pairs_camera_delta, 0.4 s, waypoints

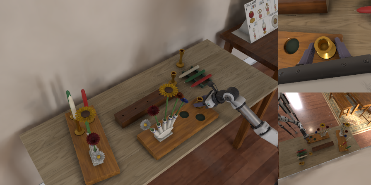R 344 53 1535, -57 19 80, 59 -58 56, 54. Base. Camera 1202, -1 -70 -72

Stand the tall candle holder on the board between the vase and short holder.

position x=+32 y=-28 z=-52 rotation rx=+0.1 ry=+0.0 rz=+0.0 | base forward=+0 left=+0 turn_left=+0.0
